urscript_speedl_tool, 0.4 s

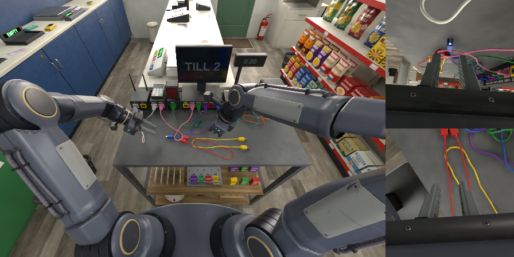R 74 476 358, -31 94 15, 45 0 89, 27. L -187 556 429, 71 70 3, -4 1 100, 26. Base. Head 0 52. Camera 1507, 0 79 62, 100 0 0

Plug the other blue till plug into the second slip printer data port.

speedl(in_tool([0.000, 0.000, 0.000, 0.00, 0.00, 0.00]), a=5) # right
rq_move(192) # right
speedl(in_tool([-0.003, 0.000, 0.051, -0.01, -0.01, -0.01]), a=5) # left
rq_move(195) # left
set_base([0.000, 0.000, 0.000])
set_head([0.00, 0.00])
